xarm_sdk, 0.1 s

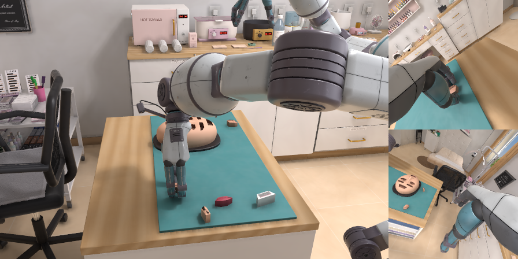R 515 -587 1158, 0 0 -100, 100 0 0, 119, tips 21 -14 152, 30 130 154, 6 130 155. L 798 59 829, 0 0 -100, 16 -99 0, 35, tips 21 -30 153, 30 -85 154, 6 -86 154. Base. Camera 733 820 1371, 1 -90 -44, -100 -1 0
right.set_servo_cartesian([515.3, -586.9, 1157.5, 180.0, 0.0, 90.0])
right.set_gripper_position(850)
right.move_thumb(21.3, -13.5, 151.9)
right.move_index(30.0, 129.5, 153.6)
right.move_middle(5.7, 130.2, 154.5)
left.set_servo_cartesian([798.0, 58.8, 829.4, -180.0, 0.1, 9.1])
left.set_gripper_position(247)
left.move_thumb(21.3, -30.5, 152.9)
left.move_index(30.1, -85.1, 154.4)
left.move_middle(6.0, -85.7, 154.2)
base.move(0.0, 0.0, 0.0)

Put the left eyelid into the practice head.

right.set_servo_cartesian([515.3, -587.1, 1157.5, 180.0, 0.0, 90.0])
left.set_servo_cartesian([798.4, 57.4, 833.4, -179.8, 0.3, 9.1])
left.set_gripper_position(191)
left.move_thumb(21.3, -34.5, 152.9)
left.move_index(30.1, -81.0, 154.4)
left.move_middle(6.0, -81.7, 154.2)
base.move(0.0, 0.1, 0.0)
